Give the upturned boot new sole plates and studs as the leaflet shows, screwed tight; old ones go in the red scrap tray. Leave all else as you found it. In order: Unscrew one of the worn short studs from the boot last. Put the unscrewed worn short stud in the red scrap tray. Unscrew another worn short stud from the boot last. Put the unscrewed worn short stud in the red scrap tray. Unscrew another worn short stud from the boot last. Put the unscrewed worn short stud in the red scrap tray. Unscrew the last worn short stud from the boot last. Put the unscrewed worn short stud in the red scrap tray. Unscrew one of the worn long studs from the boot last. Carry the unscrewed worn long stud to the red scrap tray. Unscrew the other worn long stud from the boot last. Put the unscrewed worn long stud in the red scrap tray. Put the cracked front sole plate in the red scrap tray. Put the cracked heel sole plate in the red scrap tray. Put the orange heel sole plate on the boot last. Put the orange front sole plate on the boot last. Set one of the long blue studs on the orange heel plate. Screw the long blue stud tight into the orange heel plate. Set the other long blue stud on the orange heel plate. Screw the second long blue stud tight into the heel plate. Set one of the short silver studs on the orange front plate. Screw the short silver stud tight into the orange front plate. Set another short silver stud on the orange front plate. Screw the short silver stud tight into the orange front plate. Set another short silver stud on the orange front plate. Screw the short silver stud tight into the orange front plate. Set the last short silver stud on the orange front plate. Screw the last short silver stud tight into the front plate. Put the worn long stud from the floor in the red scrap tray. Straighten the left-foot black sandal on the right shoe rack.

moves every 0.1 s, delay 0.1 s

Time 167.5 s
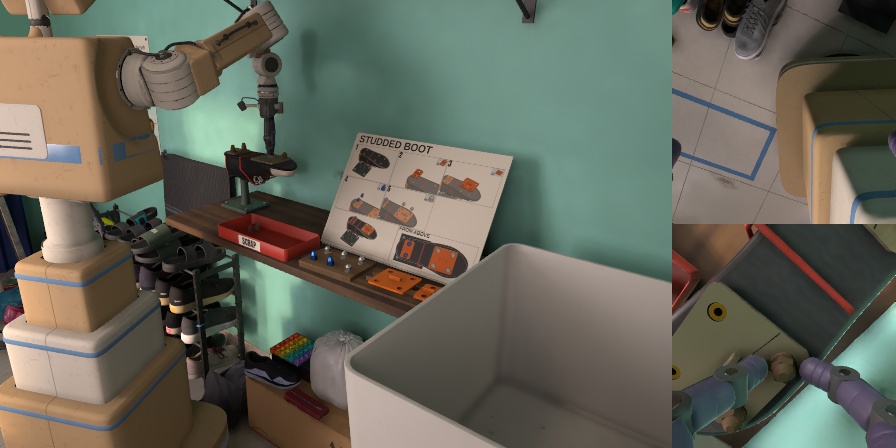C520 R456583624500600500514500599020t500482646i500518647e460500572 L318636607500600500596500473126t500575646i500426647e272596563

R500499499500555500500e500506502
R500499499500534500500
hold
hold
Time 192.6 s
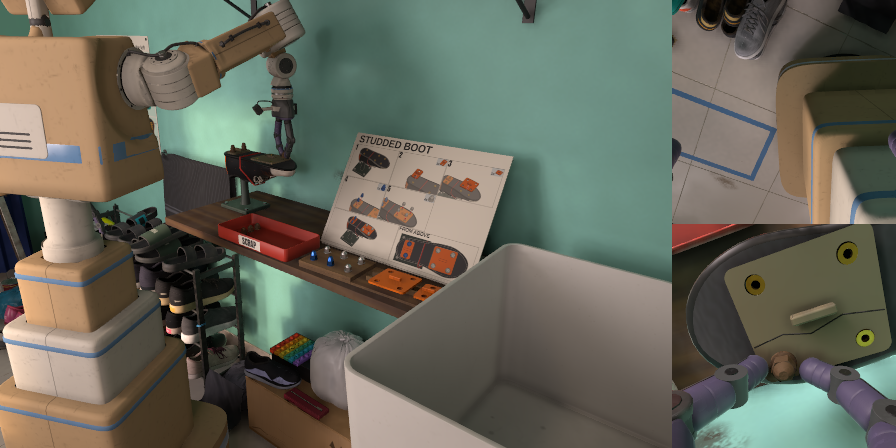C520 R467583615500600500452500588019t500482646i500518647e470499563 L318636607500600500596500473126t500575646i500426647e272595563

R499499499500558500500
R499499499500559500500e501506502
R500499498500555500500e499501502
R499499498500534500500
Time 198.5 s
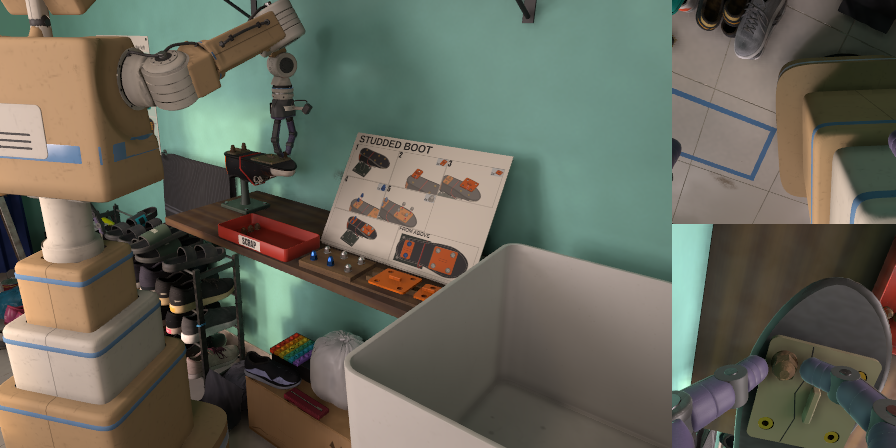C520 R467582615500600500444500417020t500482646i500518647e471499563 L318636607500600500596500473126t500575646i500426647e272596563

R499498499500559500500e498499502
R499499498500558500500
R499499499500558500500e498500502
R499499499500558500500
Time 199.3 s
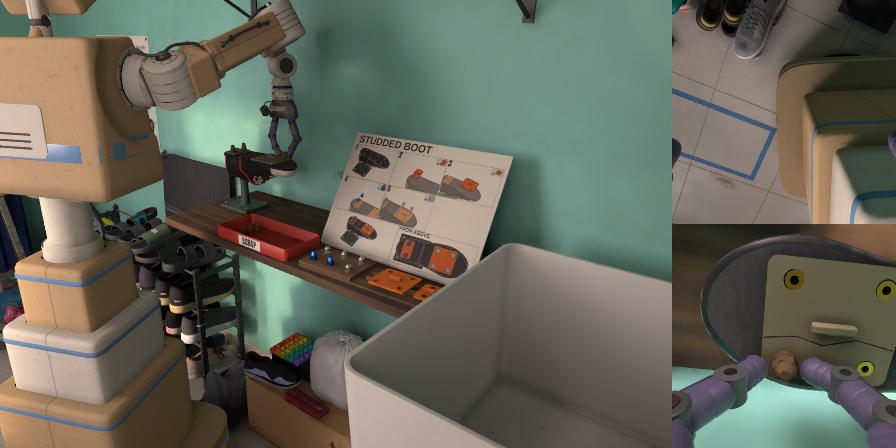C520 R467582615500600500427500569020t500481646i500518647e471499563 L318636607500600500596500473126t500575646i500426647e272595563

R499499499500559500500
R499499499500558500500e498501502
R499499499500559500500
R499498499500558500500e500503501
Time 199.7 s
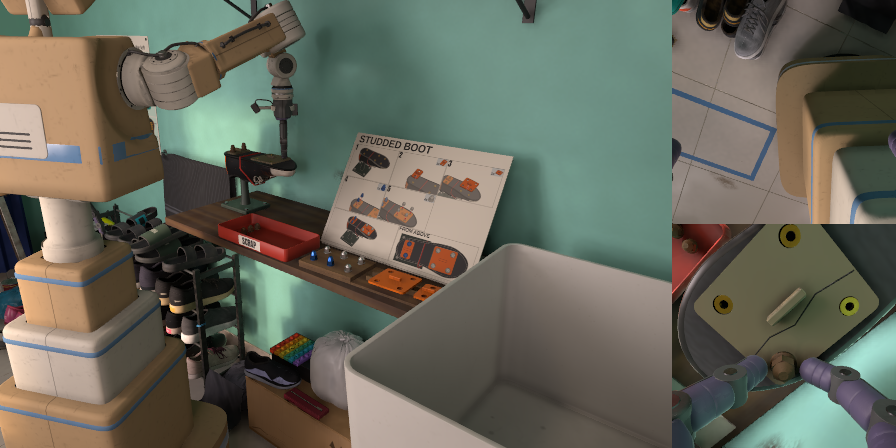C520 R467583615500600500505500600020t500481646i500518647e470499563 L318636607500600500596500473126t500575646i500426647e272596563

R499499498500555500500e499500501
R499499498500535500500
R499498499500513499500
hold
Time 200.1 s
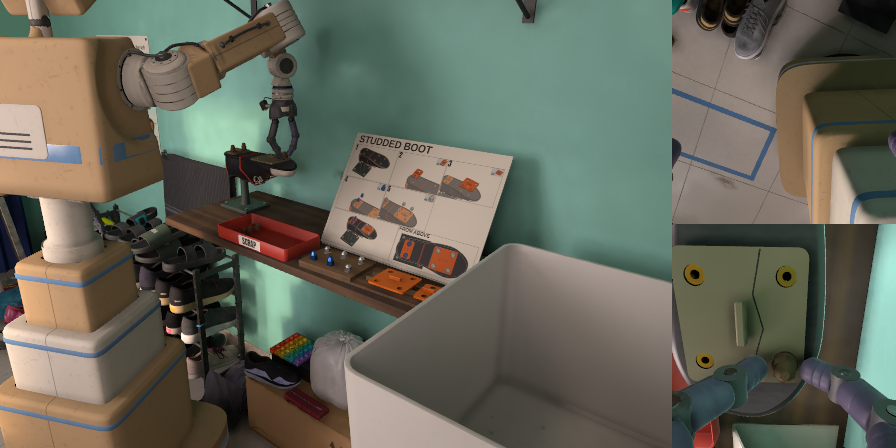C520 R467583615500600499569501572020t500481646i500518647e471499563 L318636607500600500596500473126t500575646i500426647e272596563

hold
Rt500504500i500495500
hold
Rt500504500i500495500
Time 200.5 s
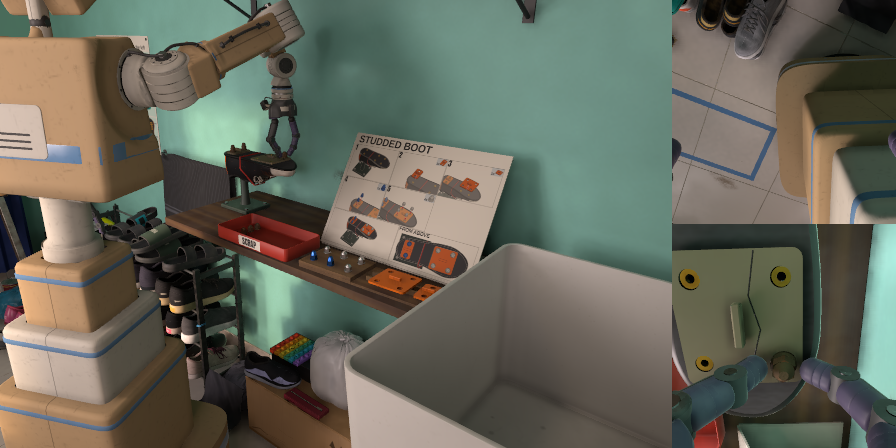C520 R467583615501600499570500571019t500482646i500517647e470499563 L318636607500600500596500473126t500575646i500426647e272596563

Rt500504500i500495500
Rt500505500i500499500
Rt500506498i500490496
Rt500512494i500479490
Rt500518490i500471484
R499499499501496500500
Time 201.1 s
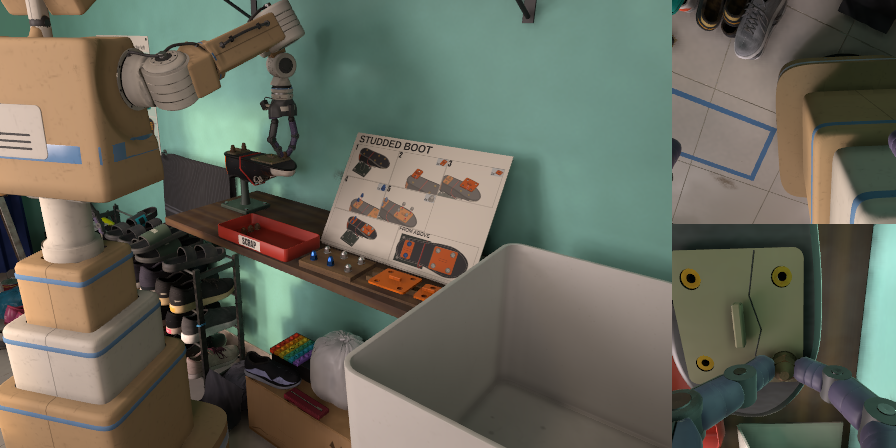C520 R467583615501600499570500571009t500487646i500512647e470499563 L318636607500600500596500473126t500575646i500426647e272596563

R499498499501476500500t500518491i500472485
R499498499500454500500
R499498499500444500500e494491502
R499498499500441500500
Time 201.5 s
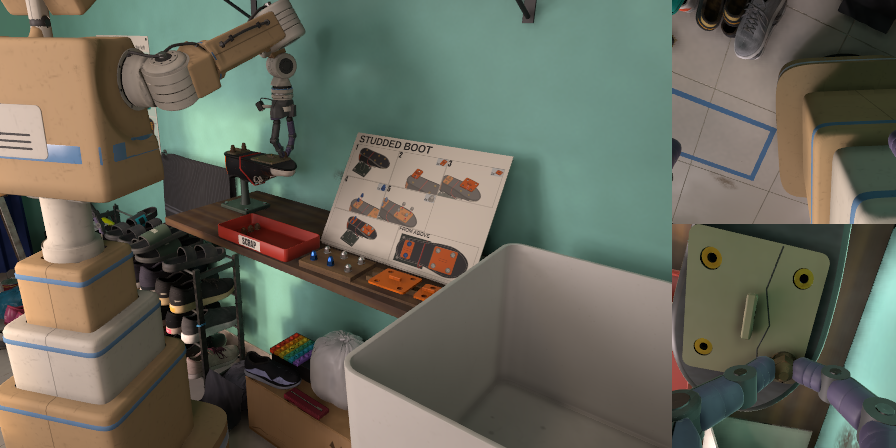C520 R467583615500600500542500591008t500487645i500512646e470499563 L318636607500600500596500473126t500575646i500426647e272596563

R499498499500441500500
R499498499500441500500e497499502
R499498499500441500500
R499498499500442500500e499502502
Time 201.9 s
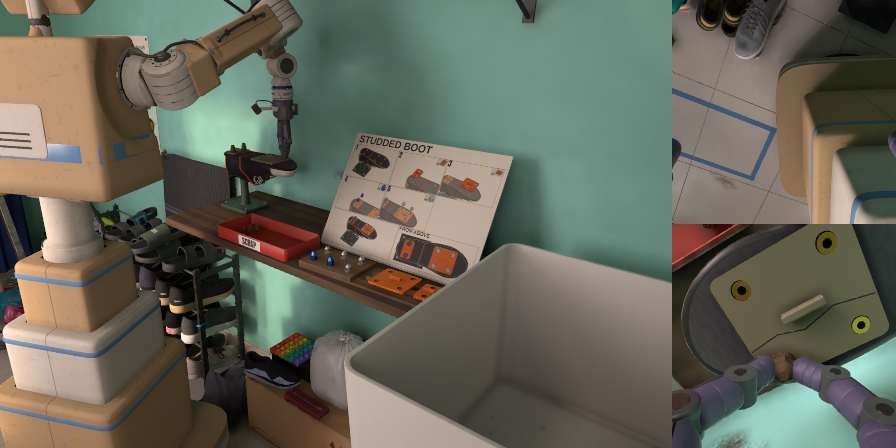C520 R467583615500600500457500590008t500487645i500512646e469496562 L318636607500600500596500473126t500575646i500426647e272595563

R499498499500441500500
R499498499500440500500e499502502
R499498499500440499500e499503502
R499498499500441499500
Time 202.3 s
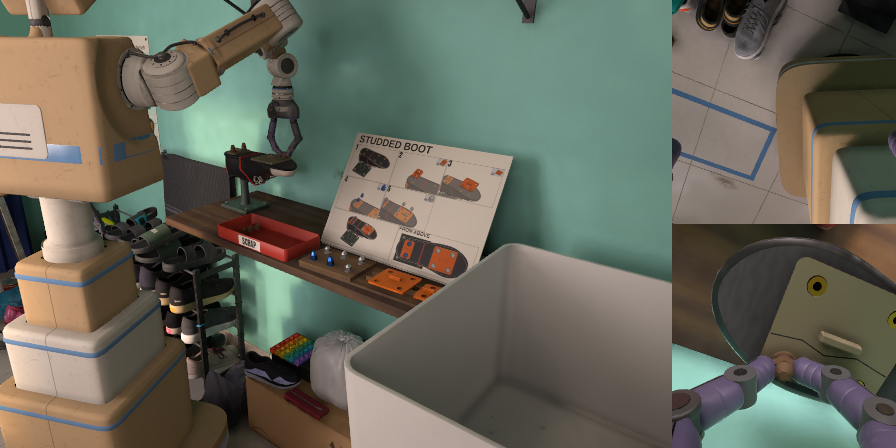C520 R467583615500600500403499526008t500487645i500512646e469496562 L318636607500600500596500473126t500575646i500426647e272596563

R499498499500441500500e499501502
R499498499500440500500
R499498499500440500500e499502502
R499498499500441500500
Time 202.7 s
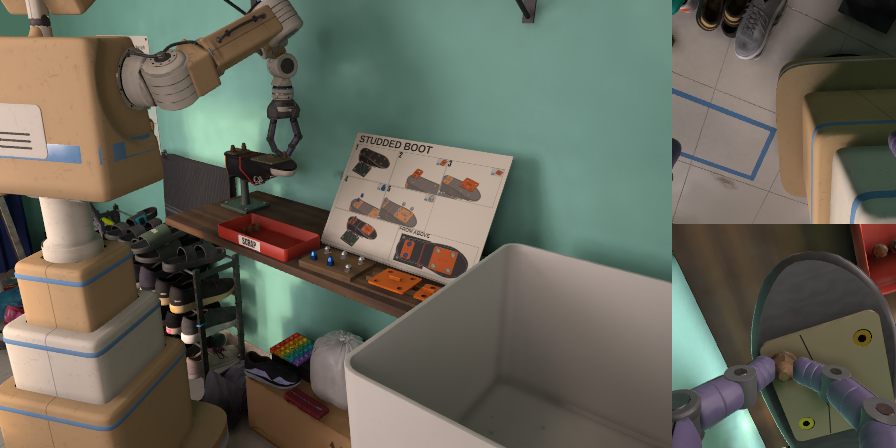C520 R467583615499600500418499443008t500487645i500512646e469495562 L318636607500600500596500473126t500575646i500426647e272595563

R499498499500442500500e498501502
R499498499501440500500e500502501
R499498499501441500500
R499498499500440500500e498500502
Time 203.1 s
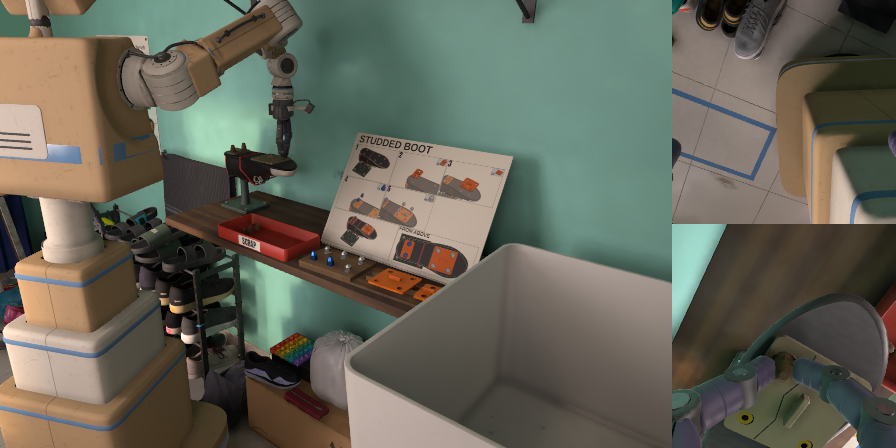C520 R467583615500600500480499402008t500487645i500512646e469496562 L318636607500600500596500473126t500575646i500426647e272596563

R499498499500441500500
R499498499500441500500e499502502
R499498499501442500500e500504502
R499498499501445500500
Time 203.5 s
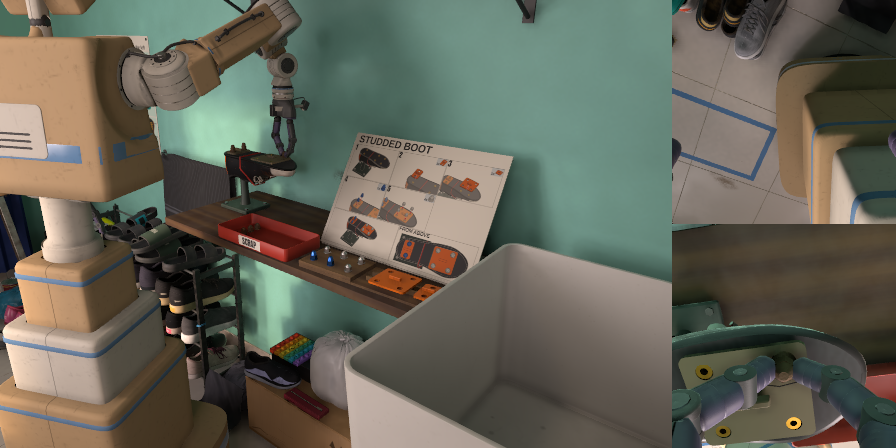C520 R467583615500600499562500422008t500487645i500512646e469495563 L318636607500600500596500473126t500575646i500426647e272595563

R499498499500465500500
hold
R499498499500498500500
hold
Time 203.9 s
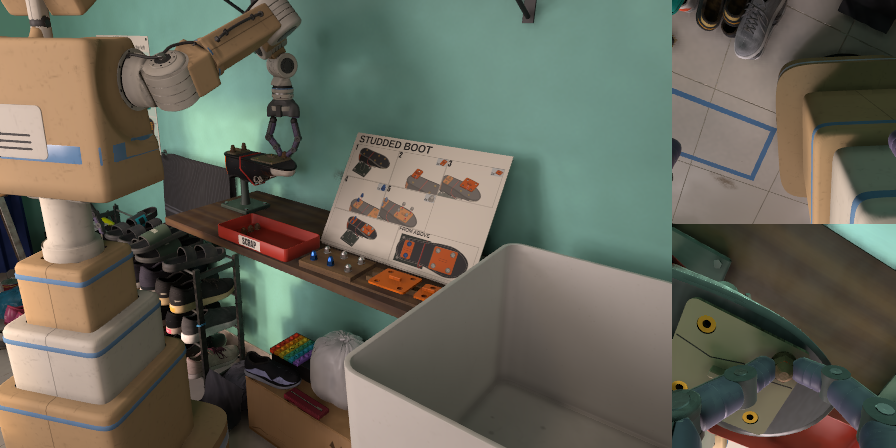C520 R467583615500600499597500474008t500487645i500512646e468495563 L318636607500600500596500473126t500575646i500426647e272596563

Rt500514494i500478490
Rt500505498i500492497
R499498499500501500500t500499500i500501500
R499498499500504500500t500497500i500503500
R499498499500511500500t500496500i500504500
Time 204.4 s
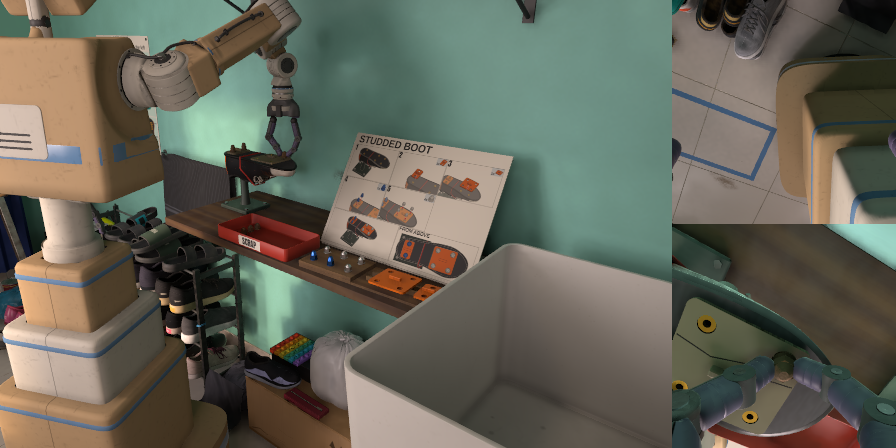C520 R467582615500600499597500474010t500486646i500513647e468495563 L318636607500600500596500473126t500575646i500426647e272596563

R499498499500529500500
R499499499500547500500t500499500
R499499498500556500500t500499500i500502500
R500498498500558499500
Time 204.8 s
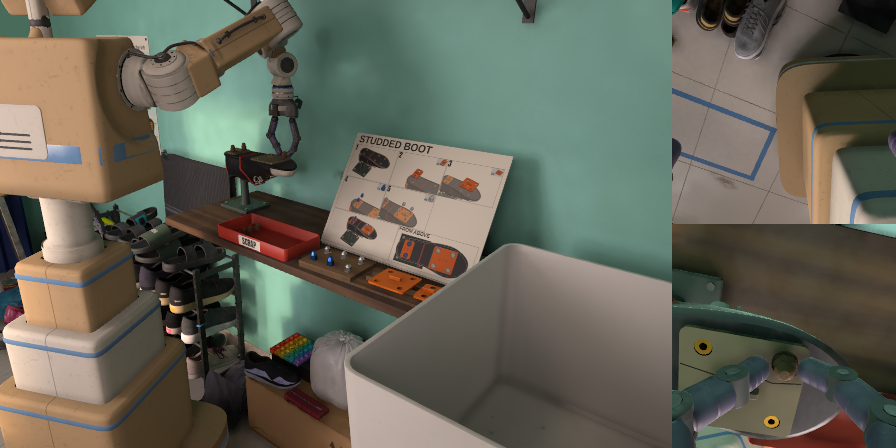C520 R467582615499600500579500438017t500483646i500516647e469497563 L318636607500600500596500473126t500575646i500426647e272596563

R500499498500558499500e500504503
R499499499500559500500
R498499499500559500500e498500502
R499499499500557500500e497498502
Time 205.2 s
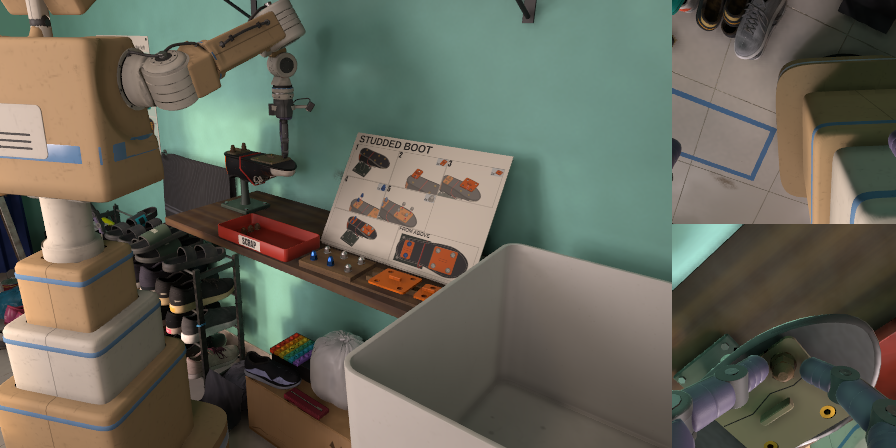C520 R467582615500600500515500401019t500482646i500518647e471499563 L318636607500600500596500473126t500575646i500426647e272595563

R499498499500557500500
R499498499500559500500e499502502
R499499499500559500500e498500502
R499498499500559500500e497498502
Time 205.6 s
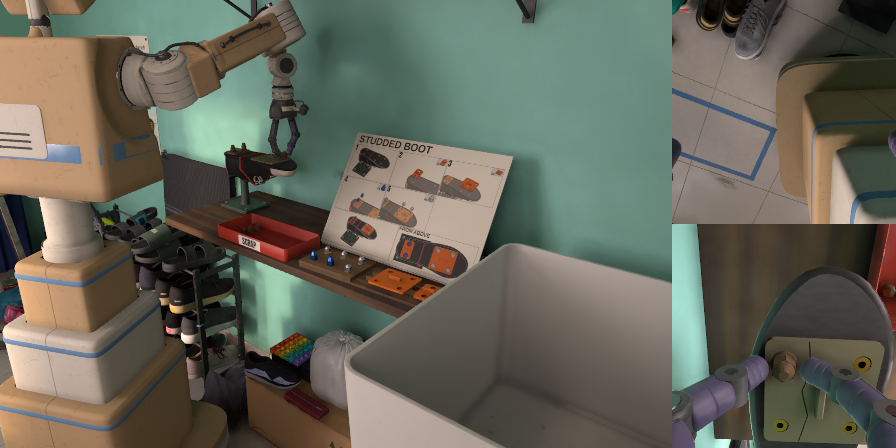C520 R467582615500600500435500424019t500482646i500518647e471499563 L318636607500600500596500473126t500575646i500426647e272596563

R499499498500559500500
R499499499500559500500e498500502
R499499499500558500500
R499498499500559500500e497499502
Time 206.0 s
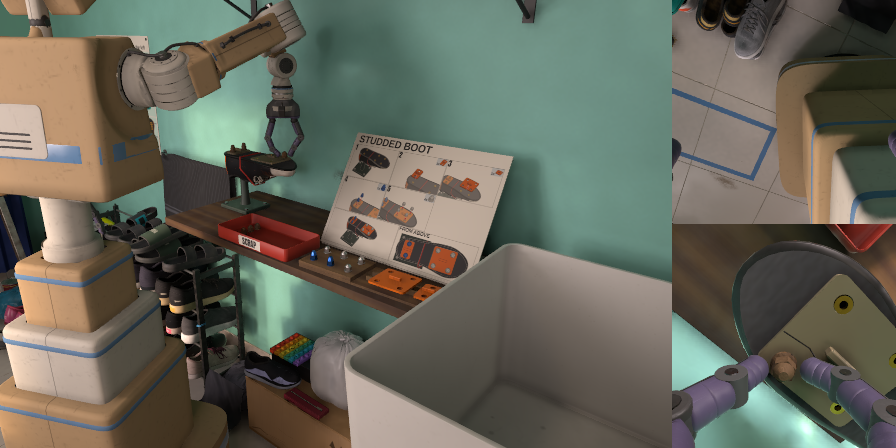C520 R467583615500600500401500510019t500482646i500518647e471499562 L318636607500600500596500473126t500575646i500426647e272596563

R499499498500558500500e498500502
R499498499500559500500e498500502
R499498499500559500500e498500502
R499499499500558500500
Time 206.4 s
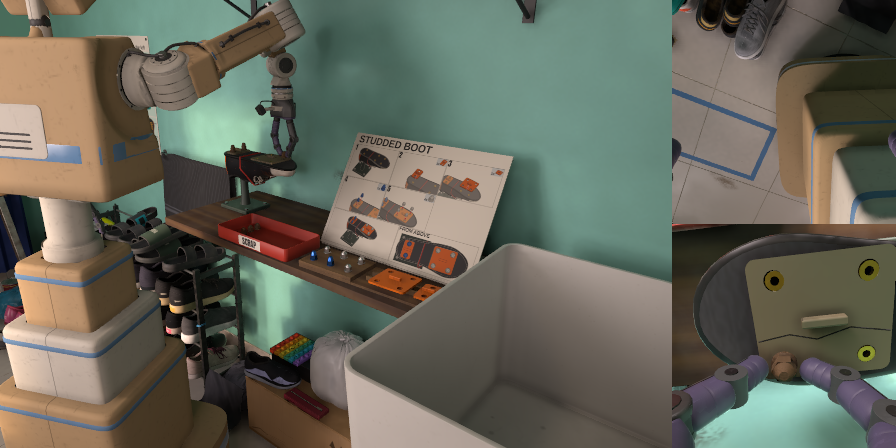C520 R467582615500600500435500576019t500482646i500518647e471499563 L318636607500600500596500473126t500575646i500426647e272595563

R499499499500558500500e499501501
R500499499500559500500
R499498499500558500500e499502502
R499499498500554500500e499500501
